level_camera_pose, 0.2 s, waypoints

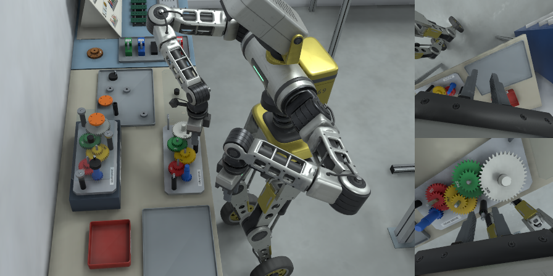R 25 1321 1139, 0 100 0, 18 0 98, 33. L 120 1139 786, 0 100 0, -54 0 -84, 26. Base. Camera 2261, 4 76 65, 100 -5 0
R506830535500600500518500598033 L530785446500600500446500416026 B500500500

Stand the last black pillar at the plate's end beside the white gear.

R502824537500600500518500598033
